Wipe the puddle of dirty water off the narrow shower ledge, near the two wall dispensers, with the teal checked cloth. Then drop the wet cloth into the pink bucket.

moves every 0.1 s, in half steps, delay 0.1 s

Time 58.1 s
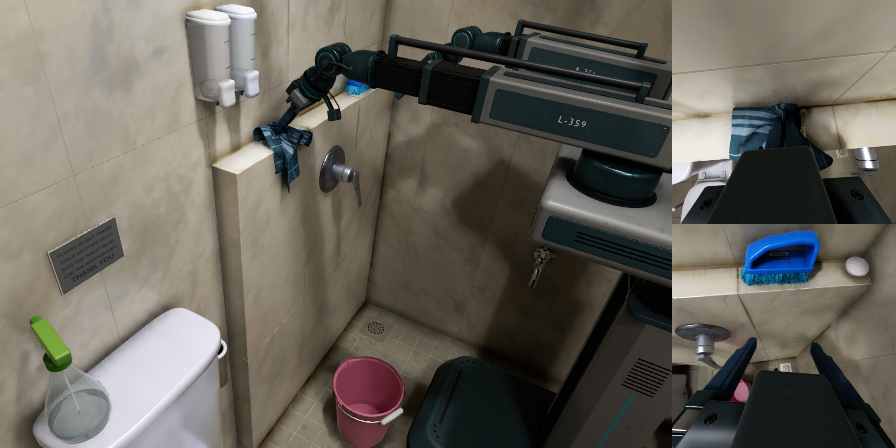C534 R564617599451577542566500575080e613569556 L474619521448580529549500587004e527569490

L520498535
L520498531
L517498526
L511498514
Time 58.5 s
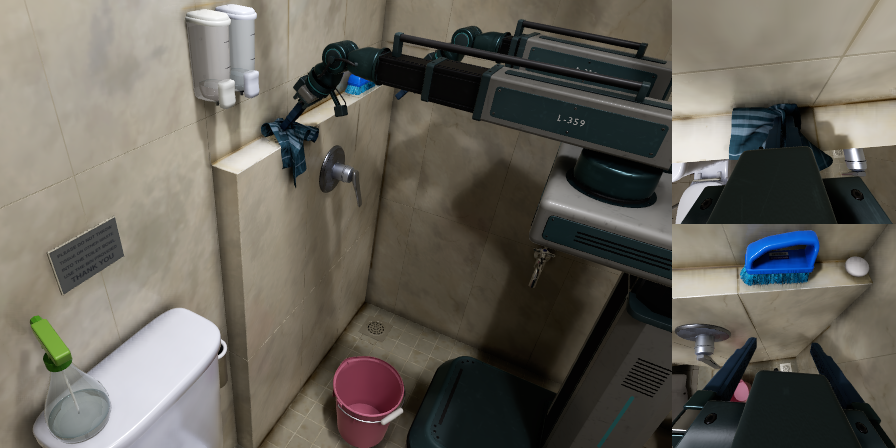C534 R564617599451577542566500575080e613569556 L477619528448580529549500587004e530569496

hold
L502498502
hold
hold
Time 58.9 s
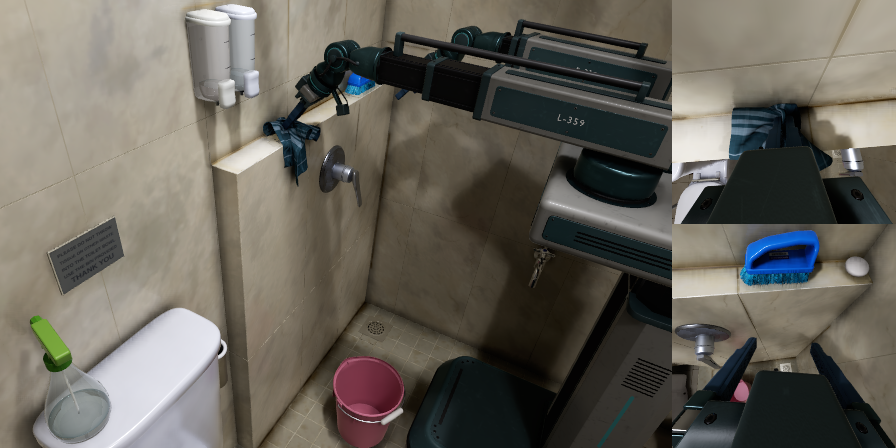C534 R564617599451577542566500575080e613569556 L478619529448580529549500587004e531569497

hold
hold
hold
L499498504
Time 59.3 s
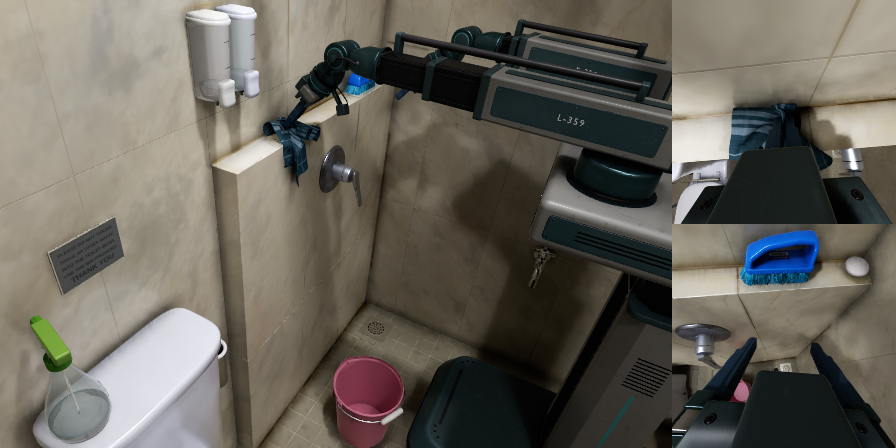C534 R564617599451577542566500575080e613569556 L478619529448580529549500587004e531569497

L493498505
L491498508
L491498506
L489498506
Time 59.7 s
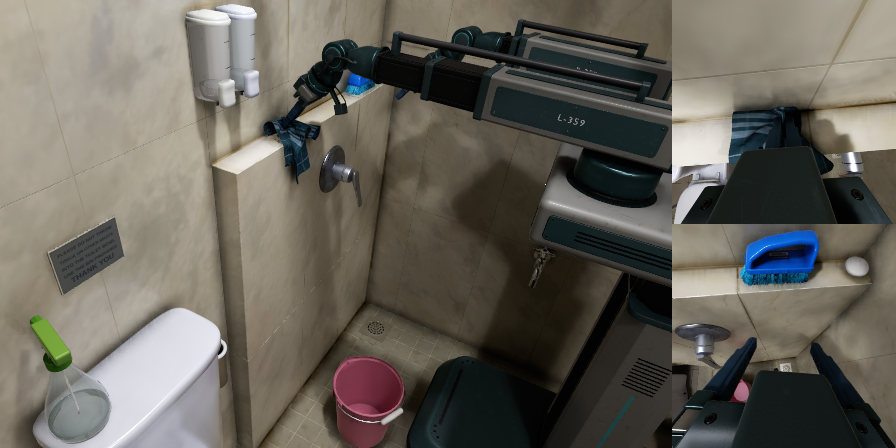C534 R564617599451577542566500575080e613569556 L477619530448581529549500587004e530569498

L489498506
L502498498
L504498497
hold
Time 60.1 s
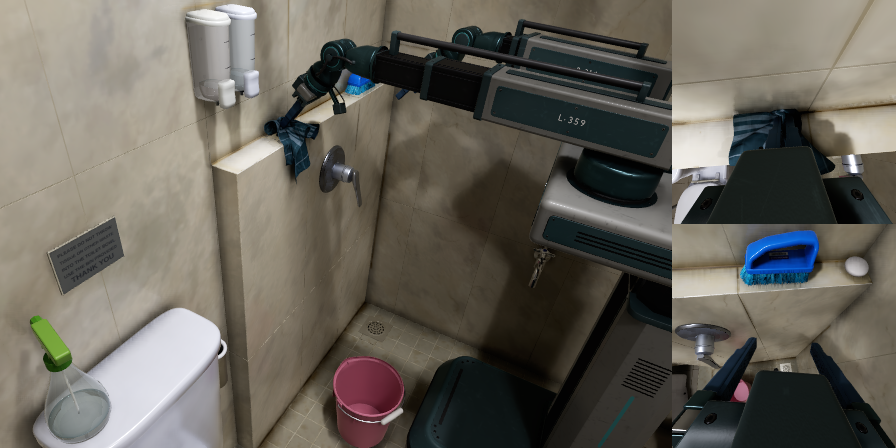C534 R564617599451577542566500575080e613569556 L476619530448581529549500587004e529569499

hold
hold
L500498500
L500498498
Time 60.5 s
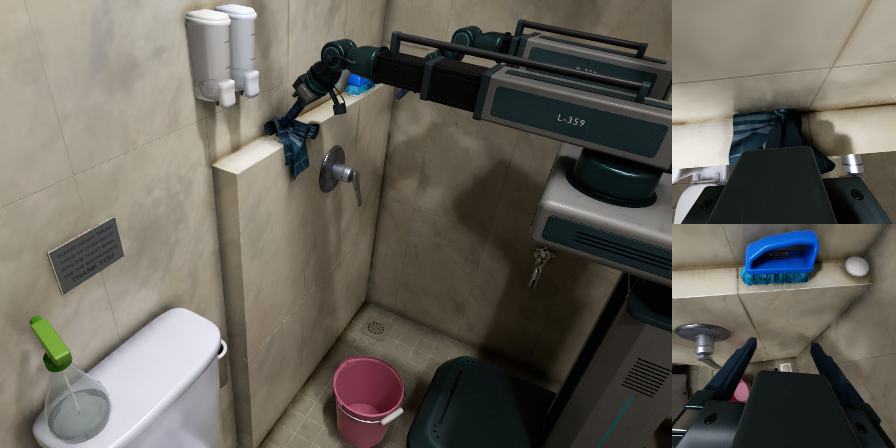C534 R564617599451577542566500575080e613569556 L476619530448581529549500587004e529569498

L491498481
L478498457
L464498431
L455498416
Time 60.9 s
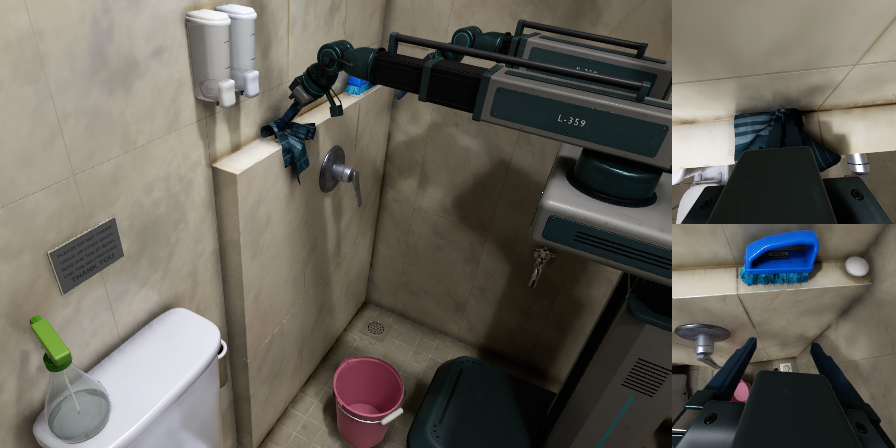C534 R564617599451577542566500575080e613569556 L473619525448580529549499587004e528569495

L456498418
L464498431
L485498472
L509498515
